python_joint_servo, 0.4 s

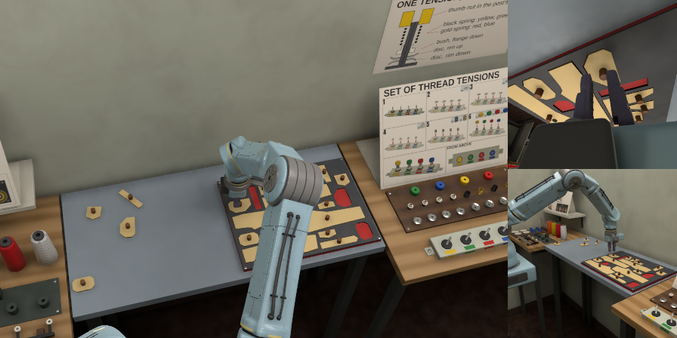R joints 33 54 31 89 -49 54 -80, 618 -146 49, 0 0 -100, 98 -21 0, 16. Torso joints 539. Base. Camera -263 146 1343, 59 -22 -78, -29 -95 5
arm.servo_j([0.579, 0.945, 0.534, 1.557, -0.861, 0.945, -1.404])
arm.gripper.move(0.016)
torso.move(0.539)
base.move(0.000, 0.000, 0.000)

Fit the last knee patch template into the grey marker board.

arm.servo_j([0.461, 0.872, 0.535, 1.723, -0.856, 0.844, -1.110])
arm.gripper.move(0.021)
